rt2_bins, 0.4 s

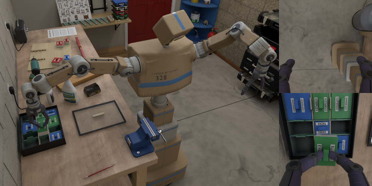R 113 -812 1022, 0 1 -100, 8 100 1, 5, tips 0 -11 145, 0 11 146. L 441 356 1147, 0 0 -100, 0 -100 0, 126, tips 0 75 146, 0 -74 147. Base. Camera 1118 -702 1965, -70 34 -63, 41 91 2

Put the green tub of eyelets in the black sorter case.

0 136 124 110 128 128 138 255 128 128 128 128 128 128 128 128 128 128 128 128 0 128 128 128 128 128 128 128 128 128
